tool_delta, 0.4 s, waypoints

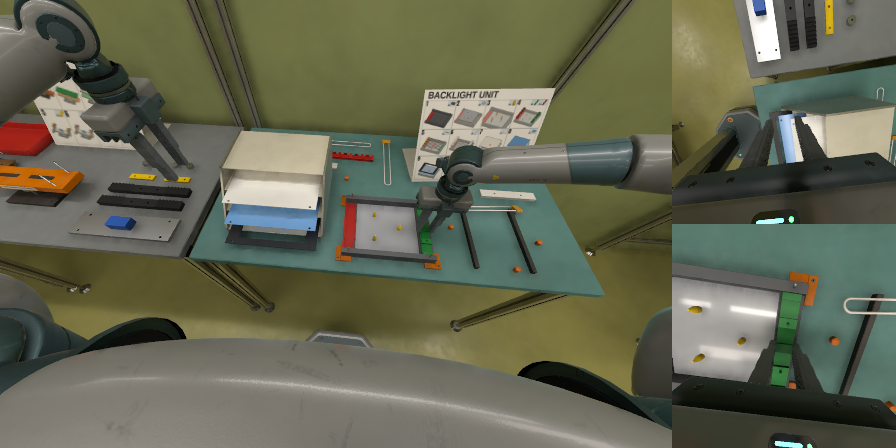R 285 609 375, -1 100 0, 100 1 -10, 30. L -374 369 392, 0 100 0, 10 0 100, 40. Base. Head 6 57. Camera 636, 0 84 54, 100 0 0

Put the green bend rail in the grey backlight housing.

R500500506500499500492 L501500500500501500500 B501500500 E499499
